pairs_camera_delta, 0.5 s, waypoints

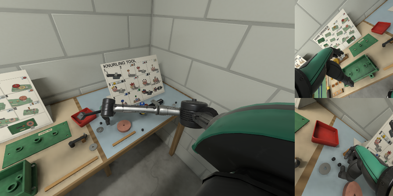R -231 123 636, -8 75 66, -44 -62 65, 14, tips 17 27 106, 17 68 108, 6 43 74, -10 40 66, -22 39 59. L -469 150 208, -4 79 61, 61 50 -61, 96, tips 15 12 123, 21 -106 124, 4 -106 125, -13 -107 122, -28 -104 102. Base. Head -38 34. Camera 1368, 4 -79 -61

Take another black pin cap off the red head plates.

R: position x=+40 y=-76 z=-47 rotation rx=-0.1 ry=+5.4 rz=+3.7 grip=+1 thumb thumb_x=+0 thumb_y=+0 thumb_z=+0 index index_x=+0 index_y=+0 index_z=+0 middle middle_x=+0 middle_y=+0 middle_z=+0 ring ring_x=+0 ring_y=+0 ring_z=+0 little little_x=+0 little_y=+0 little_z=+0 | L: position x=+0 y=+0 z=+0 | base forward=+0 left=+0 turn_left=+0.0 | head pan=+0.2 tilt=+0.0
